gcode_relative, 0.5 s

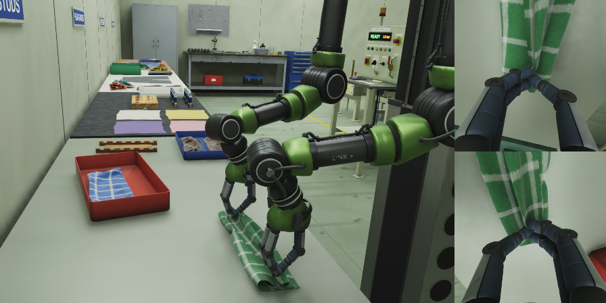R 360 -116 856, 13 1 -99, 99 6 13, 0, tips 0 -7 144, 12 5 145, -12 3 146. L 335 156 856, 12 1 -99, -99 -6 -12, 0, tips 0 7 146, 12 -5 146, -12 -4 147. Base. Camera 618 836 1316, -22 -93 -29, -97 22 4

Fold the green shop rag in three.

T1 G91 G1 X9.8 Y3.0 Z10.8 A0.4 B-2.9 C0.0 S0.0
T2 G91 G1 X2.5 Y-2.1 Z5.3 A-0.1 B-1.3 C0.1 S0.5
